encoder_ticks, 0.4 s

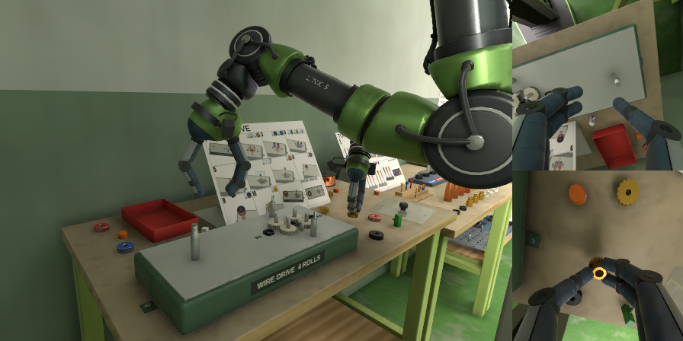R joints -4 -14 105 38 -103 75, 340 -134 51, 0 0 -100, 41 -91 0, 8, tips 0 -13 145, 12 12 147, -12 12 146. L joints 11 -22 135 -32 -89 -130, 329 327 193, 0 0 -100, 39 92 0, 39, tips 0 29 145, 12 -28 147, -12 -28 147. Torso joints 787. Base. Camera -136 620 360, 75 -62 -24, -63 -77 3
1997,1888,3244,2484,875,2907,8,0,-13,145,12,12,147,-12,12,146,2169,1798,3584,1679,1041,573,39,0,29,145,12,-28,147,-12,-28,147,787,0,0,2048

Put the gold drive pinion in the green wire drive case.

1878,1891,3386,2517,848,3108,0,0,-4,141,12,4,144,-12,5,143,2169,1798,3584,1679,1041,573,40,0,29,146,12,-28,147,-12,-28,147,787,0,0,2048
